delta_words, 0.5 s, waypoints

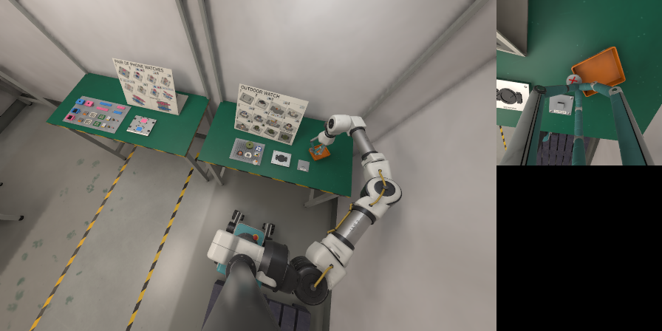R 419 949 464, -1 100 0, 82 1 -57, 0, tips 0 -5 199, 4 2 199, -6 2 199. Camera 1764, 0 93 36, 100 1 0

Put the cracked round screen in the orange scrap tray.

R right 56 down 16 away 12 ccw 17 open 1t499508497i494496497m509493496
